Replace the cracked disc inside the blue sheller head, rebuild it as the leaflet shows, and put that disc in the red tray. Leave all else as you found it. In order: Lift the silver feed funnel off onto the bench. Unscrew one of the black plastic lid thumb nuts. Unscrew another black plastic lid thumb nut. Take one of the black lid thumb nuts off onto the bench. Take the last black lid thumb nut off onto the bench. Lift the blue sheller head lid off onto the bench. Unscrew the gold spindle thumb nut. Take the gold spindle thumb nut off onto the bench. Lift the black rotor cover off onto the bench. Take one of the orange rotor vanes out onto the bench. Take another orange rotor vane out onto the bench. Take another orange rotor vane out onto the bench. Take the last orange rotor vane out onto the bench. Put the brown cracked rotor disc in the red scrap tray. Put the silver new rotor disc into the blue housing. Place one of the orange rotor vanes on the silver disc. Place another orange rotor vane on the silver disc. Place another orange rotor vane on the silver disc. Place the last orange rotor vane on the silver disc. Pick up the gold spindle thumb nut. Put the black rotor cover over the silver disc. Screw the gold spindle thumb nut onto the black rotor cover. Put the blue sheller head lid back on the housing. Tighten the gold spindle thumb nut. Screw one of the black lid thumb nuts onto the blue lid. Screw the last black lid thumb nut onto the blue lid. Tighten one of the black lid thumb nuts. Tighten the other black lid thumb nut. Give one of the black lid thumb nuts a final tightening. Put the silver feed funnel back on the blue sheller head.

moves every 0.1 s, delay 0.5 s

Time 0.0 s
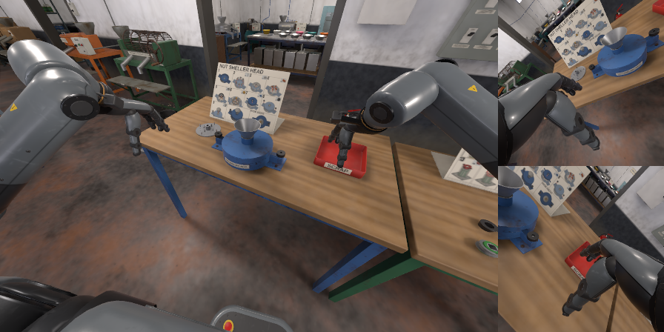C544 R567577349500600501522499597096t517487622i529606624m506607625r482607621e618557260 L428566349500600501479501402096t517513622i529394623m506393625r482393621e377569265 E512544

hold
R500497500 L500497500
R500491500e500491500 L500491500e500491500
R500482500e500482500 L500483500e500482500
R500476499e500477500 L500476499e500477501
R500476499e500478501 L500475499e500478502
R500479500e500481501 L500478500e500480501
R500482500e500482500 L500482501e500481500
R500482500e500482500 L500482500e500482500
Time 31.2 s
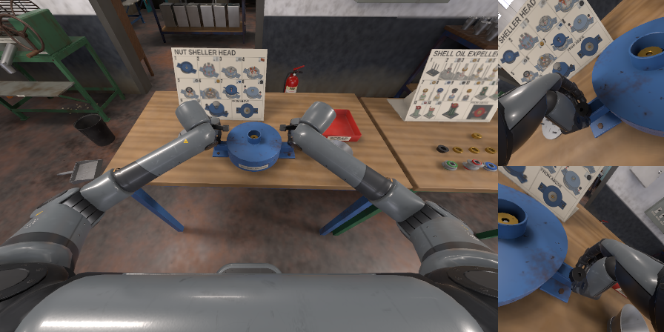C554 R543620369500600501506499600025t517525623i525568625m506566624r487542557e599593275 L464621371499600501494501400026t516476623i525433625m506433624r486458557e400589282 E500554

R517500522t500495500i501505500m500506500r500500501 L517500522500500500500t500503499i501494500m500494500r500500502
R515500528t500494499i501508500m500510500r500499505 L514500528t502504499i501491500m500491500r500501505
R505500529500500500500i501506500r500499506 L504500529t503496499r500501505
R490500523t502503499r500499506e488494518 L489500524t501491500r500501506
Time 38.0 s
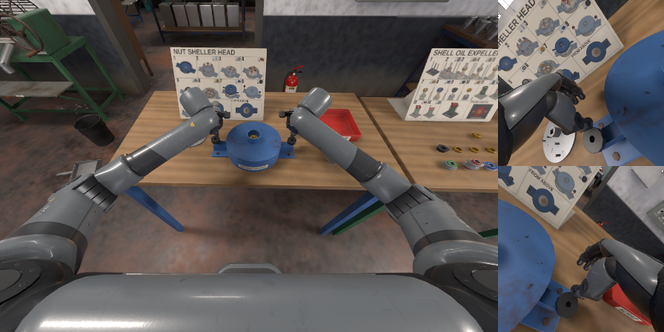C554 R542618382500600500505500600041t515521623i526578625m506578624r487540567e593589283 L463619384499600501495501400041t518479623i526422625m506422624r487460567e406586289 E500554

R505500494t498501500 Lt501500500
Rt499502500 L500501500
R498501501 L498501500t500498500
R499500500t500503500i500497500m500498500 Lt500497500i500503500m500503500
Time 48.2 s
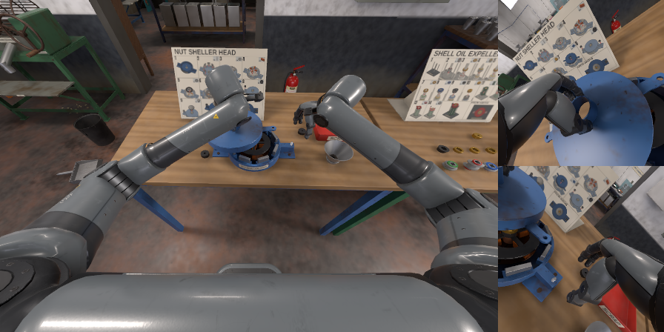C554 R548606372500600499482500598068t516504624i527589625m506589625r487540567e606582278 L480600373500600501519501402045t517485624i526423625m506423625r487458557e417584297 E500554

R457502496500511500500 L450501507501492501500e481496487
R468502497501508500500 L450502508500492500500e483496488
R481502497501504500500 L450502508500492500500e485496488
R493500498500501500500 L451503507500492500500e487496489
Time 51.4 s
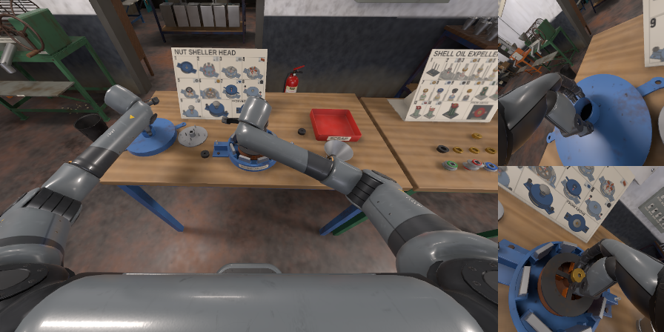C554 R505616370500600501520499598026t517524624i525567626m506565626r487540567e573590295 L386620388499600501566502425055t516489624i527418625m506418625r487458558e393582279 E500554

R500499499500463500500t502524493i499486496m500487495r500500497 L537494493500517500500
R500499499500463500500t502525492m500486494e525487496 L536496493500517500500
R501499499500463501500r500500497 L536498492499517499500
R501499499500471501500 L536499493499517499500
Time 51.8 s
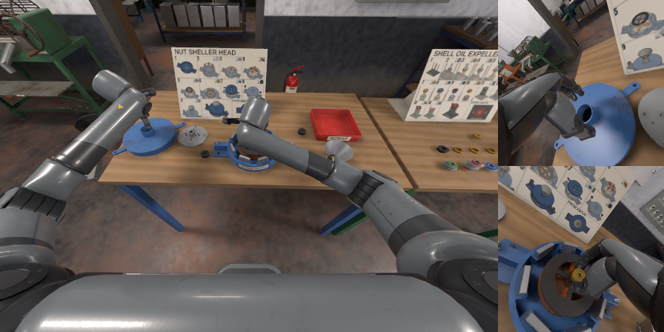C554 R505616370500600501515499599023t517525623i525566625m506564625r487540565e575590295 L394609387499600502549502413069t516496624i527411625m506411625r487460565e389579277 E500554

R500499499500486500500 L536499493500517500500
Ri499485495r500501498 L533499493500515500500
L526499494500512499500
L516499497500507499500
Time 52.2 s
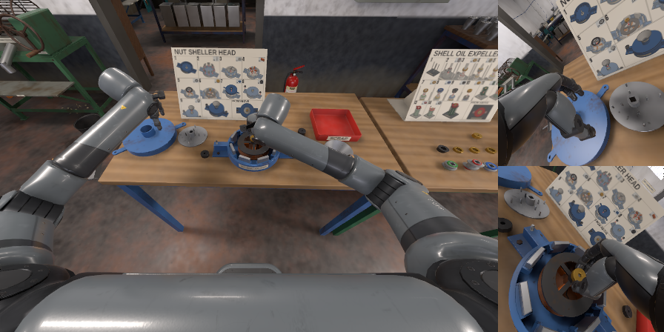C554 R504616370501600501463499593022t517526623i525566625m506565625r487540561e585586293 L410606384498600501526502403069t516496624i527411625m506411625r487460567e388579276 E500554

Rr500501499 L507499498500503500500
hold
L500500499
hold
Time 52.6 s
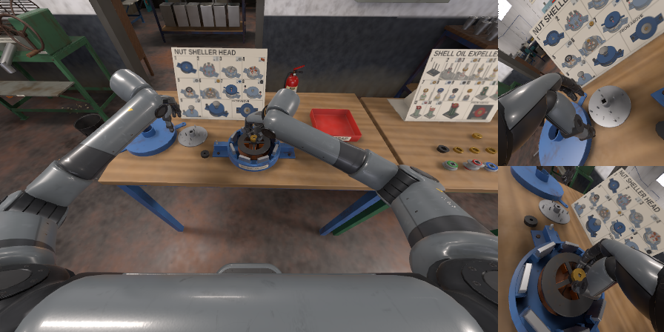C554 R505616370500600501440499580022t517526623i525566625m506565625r487541559e588583293 L425606381498600501501501400069t516496624i527411625m506411625r487460567e389580276 E500554

R501500499t501513497i499493498m500493497
R501501499t500501500i500500501m500499500
Rt500499500i500501500m500501500
Rt500498500i500501500m500501500
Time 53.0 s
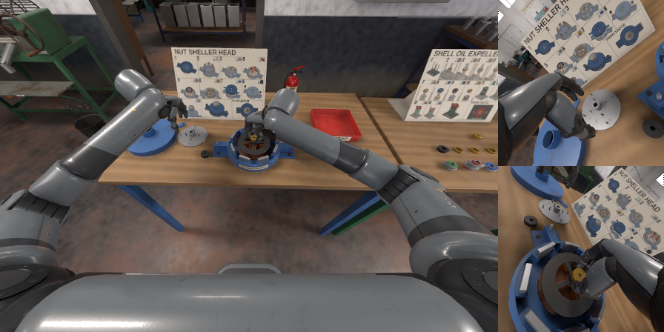C554 R505616370500600501441499580022t517526623i525566625m506564625r487542557e588583293 L430606380499600501494501400069t516496624i527411625m506411625r487460567e390581277 E500554

R500502507i500501499m500501499
R499502522t500497500i500502500m500502500
R495500530t500493500i501508500m500510500r500499504
R487499527t500493499i501510500m500511500r500499505
R480498516r500499505
R476498503t503500500r500499505
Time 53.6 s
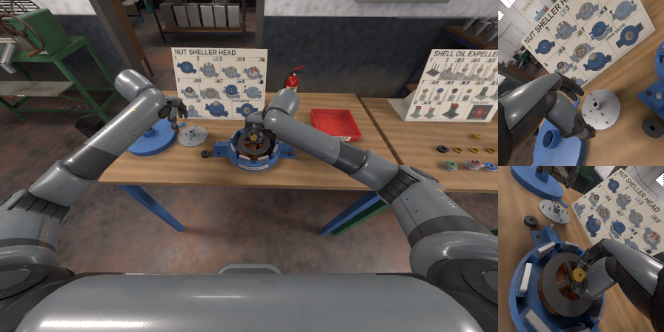C554 R505616370500600501441499580027t517524623i525568625m506567625r487542557e588583293 L430606380499600501494501400069t516496624i527411625m506411625r487460567e390581277 E500554

R477498490t505504501r500499504 L498499499
R482498478500500501500t509504501r500500503
R493499472t512498501r500500502
R510502475t510490502
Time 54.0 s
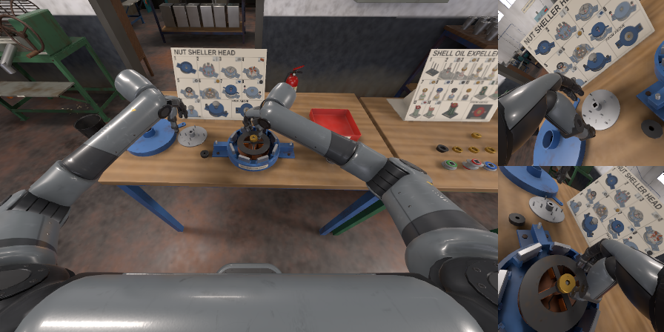C554 R503617380500600501441500580047t515511623i526575625m506575625r487541560e581581298 L430606380499600501494501400069t516496624i527411625m506411625r487460567e390581277 E500554

R522501488t505489501 L503499499
R526500504t500495501
R519500515t496499500 L502501502
R507500522t494503500
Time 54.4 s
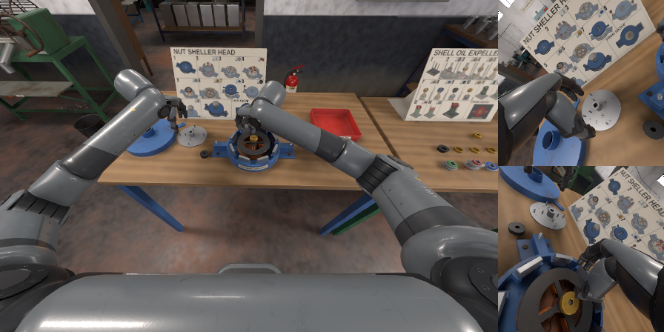C554 R495616378500600501439499580039t512523622i526578625m506578625r487540566e577581299 L429606380499600501494501400069t516496624i527411625m506411625r487460567e390581276 E500554

R494499522t493506499 L499500500
R482499516t496508499 L499500500
R477499505t499509500e484496510
R476498492t503508500 Le498497499
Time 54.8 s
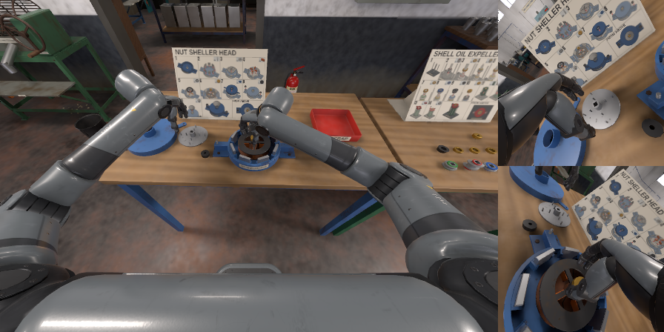C554 R502616373500600501440499580051t523511624i526578625m506578625r487540567e584583295 L430606380499600501494501400069t516496624i527411625m506411625r487460567e390581277 E500554

R482498481t506505500
R492500474t508500501 L498498498
R508501477t507493501 L500499498
R521501487t504490502 L502499499
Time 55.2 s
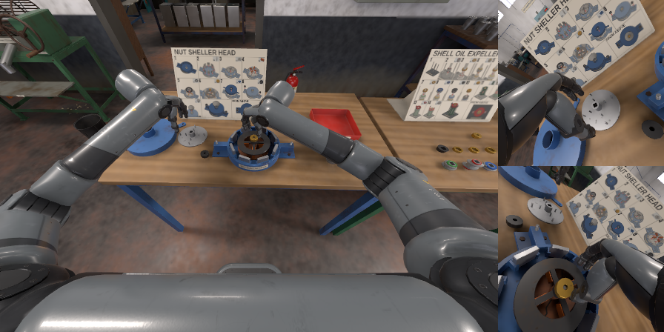C554 R501616381500600500440500580051t513511623i526578625m506578625r487540567e580581298 L430606380499600501494501400069t516496624i527411625m506411625r487460567e390581277 E500554

R525501500t500489501
R523501513t496489501 L502500501
R514501522t494493500
R499500525t493500500 L501501502
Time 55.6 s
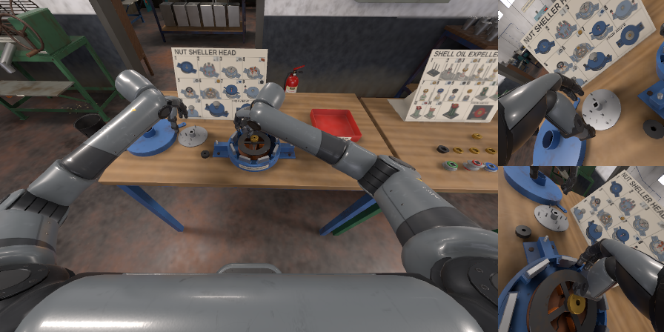C554 R495616375500600501440499580037t516525622i526578625m506578625r487540567e580582298 L430606380499600501494501400069t516496624i527411625m506411625r487460567e390580277 E500554

R485499518t495504500
R476499507t496508500 L498500500
R476498495t500510500
R479498483t505510500 L497499498
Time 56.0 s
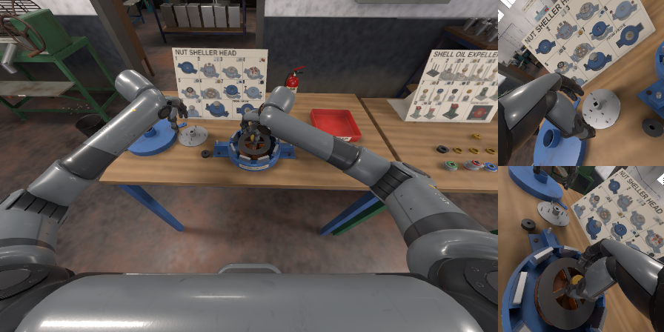C554 R503616374500600501441499580051t523510624i526578625m506578625r487540567e585582296 L430606380499600501494501400069t516496624i527411625m506411625r487460567e390580277 E500554

R488499475t510505500
R502501473
R517502482t508490502
R526502496t503487502 L503499500
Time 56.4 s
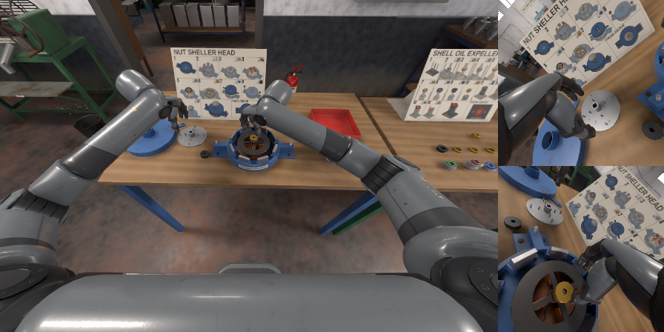C554 R500616381500600500440500580055t510507623i526578625m506578625r487540567e579580299 L430606380499600501494501400069t516496624i527411625m506411625r487460567e389580277 E500554

R525502510t500487501 L505500502
R518502521t496489500
R504501525t492497500
R488500520t494504500
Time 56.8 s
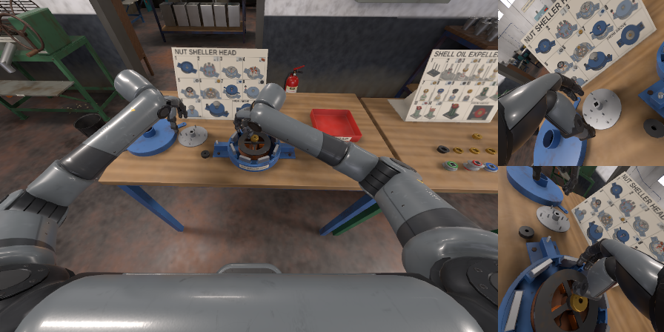C554 R496615374500600501440499580036t517526622i526578625m506578625r487540567e581582298 L430606380499600501494501400069t516496624i527411625m506411625r487460567e390580276 E500554

R477499510t495507500 L497501500
R474498497t499510500 L498500499
R478498485t504511501 L498500498
R485499475t510510501e505504496 L498499498
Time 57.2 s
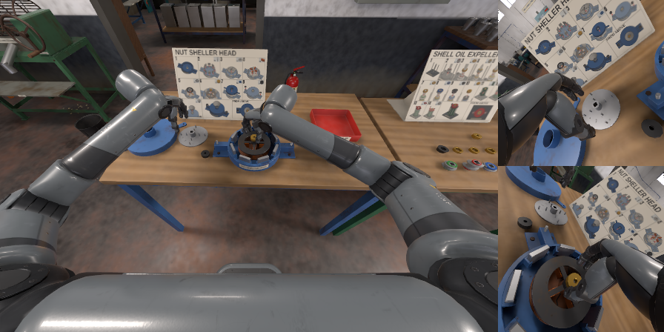C554 R504616376500600501441499580055t523507624i526578625m506578625r487540567e584582296 L430606381499600501494501400069t516496624i527411625m506411625r487460567e390580278 E500554

R497500472t511502501
R513502478t510492502
R525502493t505488502 L503499500
R526502508t502487501 L504500501
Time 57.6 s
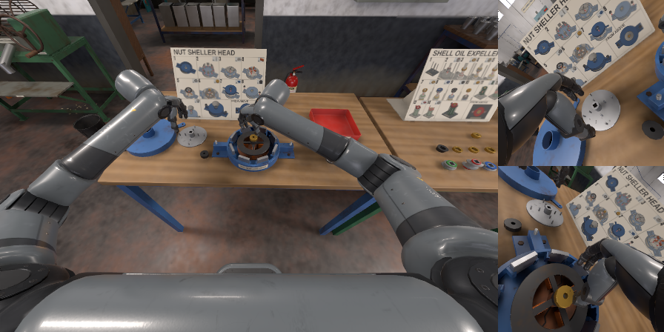C554 R498616381500600501440500580053t507508622i526578625m506578625r487540567e577581299 L430606380499600501494501400069t516496624i527411625m506411625r487460567e389580276 E500554

R519502519t497488501 L503501502
R508501526t495494500 L501501502
R493500522t495502500
R480500513t494508500
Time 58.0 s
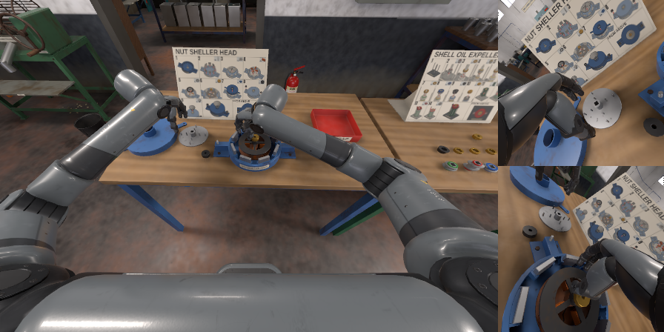C554 R498615373500600501440499580037t519525623i526578625m506578625r487540567e583582297 L430606380499600501494501400069t516496624i527411625m506411625r487460567e390580277 E500554

R474499500t496512500 L498500499
R474499487t500514500 L497500499
R484499478t506510500 L496500498
R496500472t509502501
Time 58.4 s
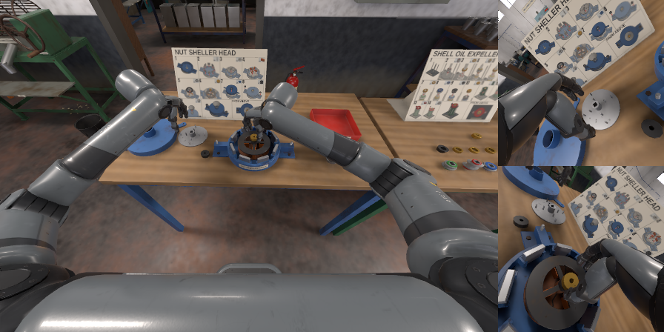C554 R504615378500600501440500580058t522504624i526578625m506578625r487540567e583581297 L430606381499600501494501400069t516496624i527411625m506411625r487460567e389580277 E500554

R516499477t506496501 L500498498
R531498483t503494501 L504498500
R529499491t501495500 L505500502
R515500497t499496500
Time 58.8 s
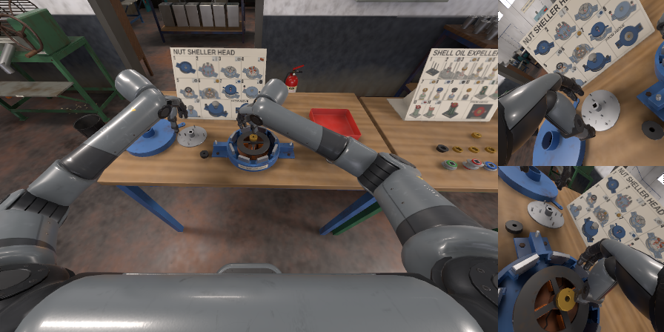C554 R497615380500600501440499580045t508517623i526578625m506578625r487540567e577580299 L430606380499600501494501400069t516496624i527411625m506411625r487460567e389580276 E500554

Rt498498500
R498499499t498499500 L497500499
hold
hold
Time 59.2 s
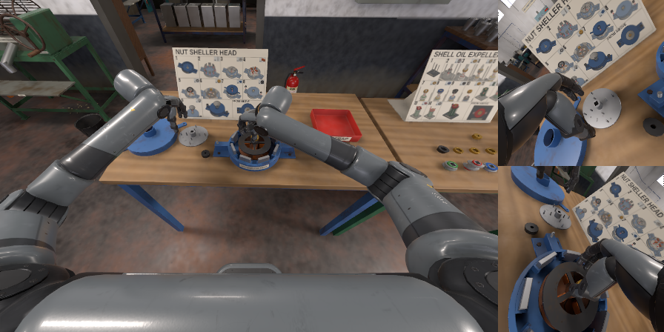C554 R501615371500600501440499580044t520518624i526578625m506578625r487540567e586583295 L430606380499600501494501400069t516496624i527411625m506411625r487460567e390580277 E500554

hold
R501500500
hold
hold
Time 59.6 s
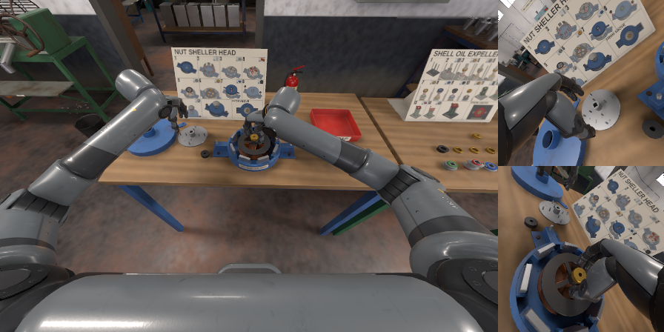C554 R505615370500600501440499580047t518515624i526578625m506578625r487540567e589583293 L430606380499600501494501400069t516496624i527411625m506411625r487460567e390580277 E500554

hold
Rt500503500i500497500m500497500
Rt500509500i499491500m500492500
Rt500512500i499488500m500488500
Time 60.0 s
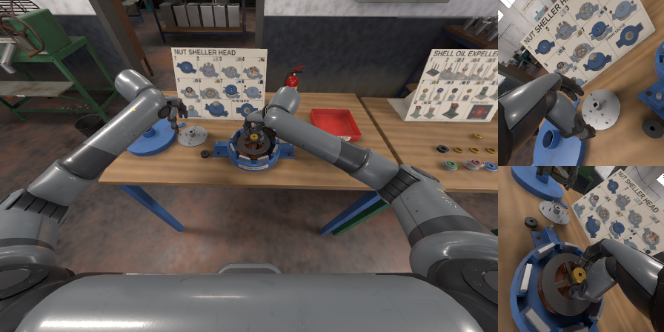C554 R505614369500600501440499580047t517515624i526578625m506578625r487540567e588583293 L430606380499600501494501400069t516496624i527411625m506411625r487460567e389580277 E500554

Rt500511500i499487500m500488500
Rt500510500i499487500m500488500
Ri500500499m500500499
Rt501509497i499493497m500496497r500500499
Rt502520493i499488495m500492495r500500497
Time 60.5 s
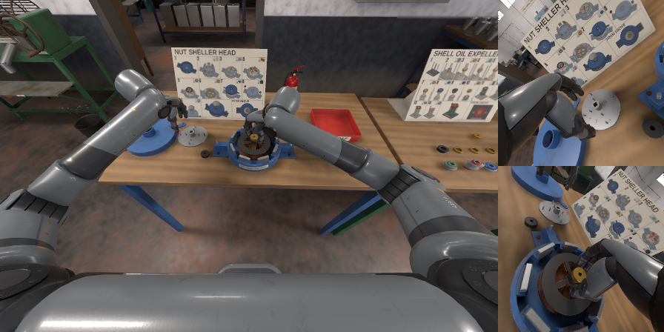C554 R505614369500600501440499580036t517520624i526573625m506573625r487540567e588583293 L430606380499600501494501400069t516496624i527411625m506411625r487460567e390580277 E500554

R500500500500498500500i499486496m500489496
R500499500500486500500r500500497
R500498500500474500500t502517495i499487497m500492497r500500497
R501498500500469500500t503519494m500491497r500500497
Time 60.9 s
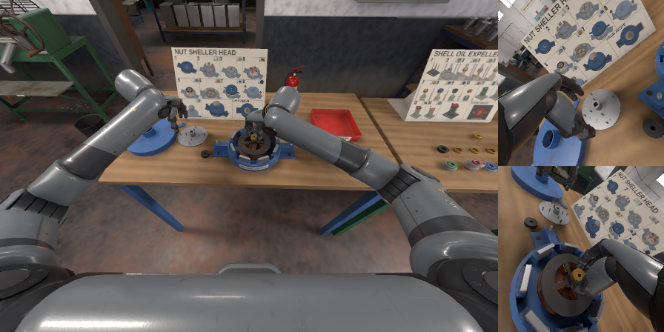C554 R505614370500600501440499580024t517526624i525568626m506566625r487540567e589583293 L430606380499600501494501400069t516496624i527411625m506411625r487460567e390580277 E500554

R501497500500470500500t503522493i499486496m500490496r500500497
R500494499500481500500t504524491i499484495m500488495r500500497
R500492499t504525491i499483495
R501490500t503522493i499485496m500489496r500501498
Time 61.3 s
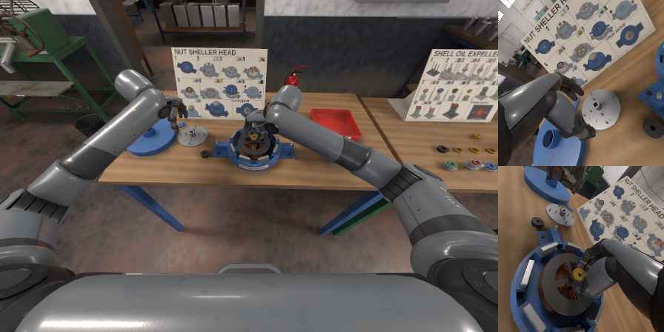C554 R505615369500600501430500571022t516528623i525567625m506565624r487540563e589582293 L430606380499600501494501400069t516496624i527411625m506411625r487460567e390580277 E500554

R500489500t503517495i499488496m500492497r500501498
R500493500
Ri499488497r500501499
hold
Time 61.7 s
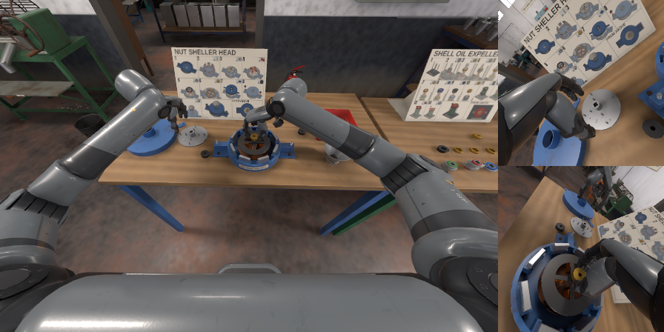C554 R505613369500600501410500543022t517528623i525567625m506565624r487540559e589577296 L430606380499600501494501400069t516496624i527411625m506411625r487460567e390580277 E500554

hold
hold
hold
R499499499
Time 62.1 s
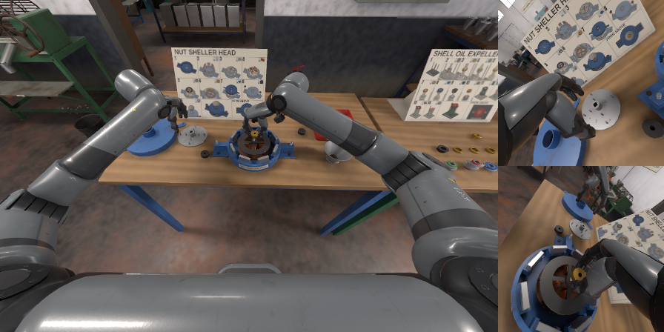C554 R505610370500600501410500543022t517527623i525567625m506565624r487541557e589575297 L430606380499600501494501400069t516496624i527411625m506411625r487460567e390580277 E500554

hold
R499500500
hold
hold
R511498502 L510500498500503500500t501498500i500502500m500503500
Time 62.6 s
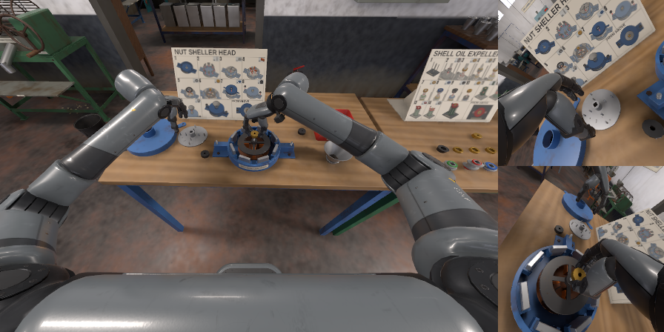C554 R505610370500600501410500543022t517527623i525567625m506565624r487542557e589575297 L430606380499600501494501400069t516496624i527411625m506411625r487460567e390580277 E500554

R524497505500501500500 L521500497500506499500t501497500i500501500m500502499
R539498509500503500500e520493490 L534499495501510499500t501488500i500505500m500506499r500500498
R549499511500504500500 L544500493501513500500t500499500i500499500m500501500r500500499
R553501512500503500500 L549501492501514500500t500490500i500505500m500505500r500500499
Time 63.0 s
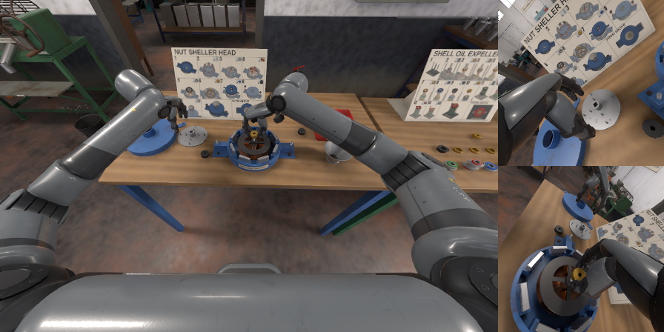C554 R505610370500600501410500543022t517527623i525567625m506565624r487542557e589576297 L430606380499600501494501400069t516496624i527411625m506411625r487460567e390580277 E500554

R554505512500503500500 L550502492501514500500t500504500i500500499m500498501r500500501
R553509512500504500500 L549503492501514500500t500503500i500501500m500498500
R551513512500504500500 L548503493501514499500
R548519511500503500500 L549503493501515499500
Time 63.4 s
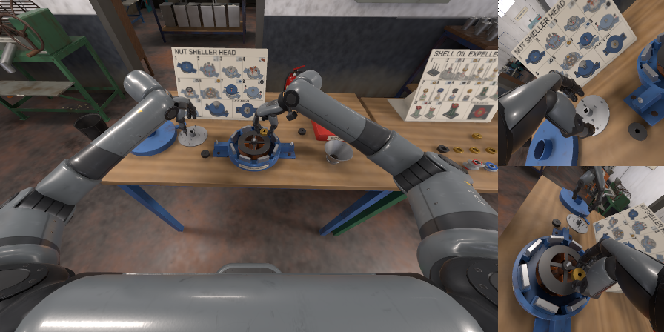C554 R517609372500600501411500546022t517527623i525567625m506565624r487542557e594574295 L441606379500600502483502401059t517490624i527414625m506415624r487460566e391581278 E500554

R544526510500503500500 L549504492501515499500
R531534507500503500500t502519494i499487496r500501499 L548505492501514499500e518500514
R518539504500503499500t502518495m500493498 L548506493500514499500
R506531501t502520494i499486496m500492497 L546505493501514499500
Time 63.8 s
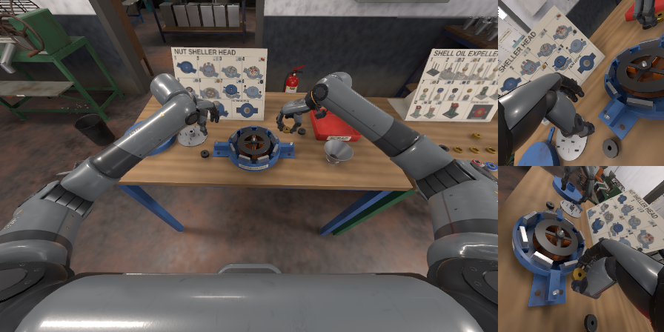C554 R540612378500600501414499550022t517527623i525567625m506565624r487542557e602572288 L462607375500600503462503407060t517491624i527414625m506414625r487460566e397584283 E500554

R501520500t503523492i499485495m500490496 L544505493501513499500
R500508500t504526491i499484495m500489496 L534504494501510500500
Rt503519494i499487496m500492497 L523503496501507500500
R500502499t503521493 L511501498500504499500
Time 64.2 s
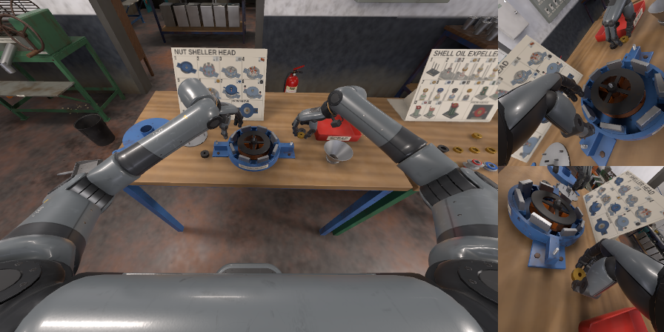C554 R556625381499600501416499554022t517527623i525567625m506565624r486542556e604575285 L484609372502600504443504418062t517492624i527414625m506414625r487460567e405585289 E500554

Rt504524492i499486496m500491496 L504501499
Rt504526491i499484495m500490496
hold
hold
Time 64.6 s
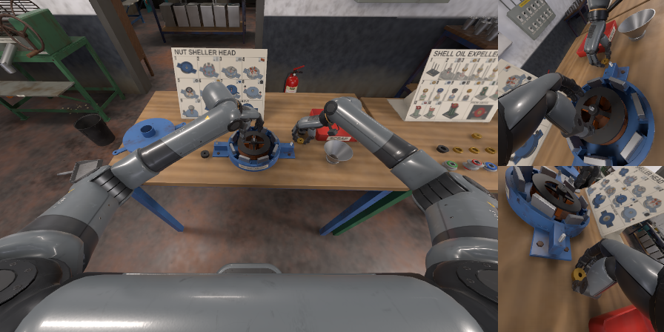C554 R557632382500600501416499555022t516527623i525567625m506564624r486543556e602578285 L501612370502600505430505429062t517492624i527414625m506414625r487460567e414586295 E500554

R500501500t502514496i499492498m500495498 L500509501501500500500t500495500i500505500m500506500
R500500500t500499500i500499500m500499500 L501518502501500499500t500490500i499510500m500511500
Ri500501500m500501500 L501522502t500489500i499511500m500512500
R500498500t500499500i500502500m500502500 L500519501t500490500i499512500m500512500
R500490499t500499500i500502500m500502500 L501511500t500490500i499513500m500512500
